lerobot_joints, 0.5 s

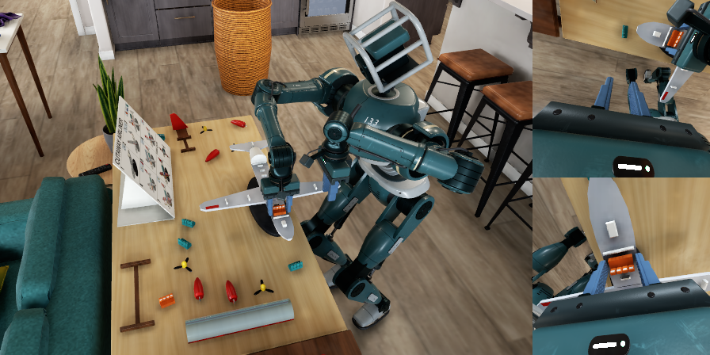R joints 105 -1 -102 74 -72 83 -3, 460 71 115, 0 0 -100, 97 -26 0, 49. L joints 135 49 -108 103 -59 100 -143, 404 230 287, 1 0 -100, -26 -96 0, 29. Torso joints 288. Base. Camera 995 914 1069, -39 -67 -64, -87 50 1
{"right_j1.pos": 104.5, "right_j2.pos": -0.5, "right_j3.pos": -102.2, "right_j4.pos": 74.3, "right_j5.pos": -72.4, "right_j6.pos": 82.7, "right_j7.pos": -2.7, "right_grip.pos": 45, "left_j1.pos": 134.9, "left_j2.pos": 49.3, "left_j3.pos": -108.0, "left_j4.pos": 103.1, "left_j5.pos": -58.9, "left_j6.pos": 99.8, "left_j7.pos": -143.3, "left_grip.pos": 26, "t1.pos": 288.1, "forward.pos": 0.0, "left.pos": 0.0, "turn_left.pos": 0.0}

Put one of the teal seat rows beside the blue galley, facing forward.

{"right_j1.pos": 107.3, "right_j2.pos": -0.3, "right_j3.pos": -100.0, "right_j4.pos": 73.2, "right_j5.pos": -70.5, "right_j6.pos": 86.0, "right_j7.pos": -4.1, "right_grip.pos": 46, "left_j1.pos": 135.0, "left_j2.pos": 49.3, "left_j3.pos": -108.0, "left_j4.pos": 103.1, "left_j5.pos": -58.9, "left_j6.pos": 99.8, "left_j7.pos": -143.3, "left_grip.pos": 26, "t1.pos": 288.1, "forward.pos": 0.1, "left.pos": 0.0, "turn_left.pos": 0.0}
